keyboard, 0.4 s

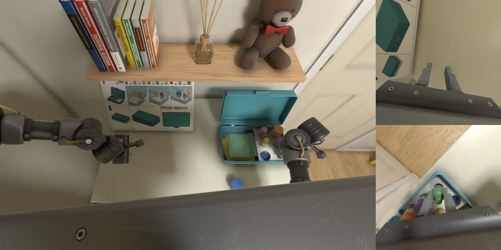R 431 751 286, 0 100 0, -53 0 -85, 24. L -259 733 295, 0 93 37, 3 37 -93, 32. Base. Head -6 60. Camera 1619, 0 87 50, 100 0 0

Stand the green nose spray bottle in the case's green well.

R> f7 x8
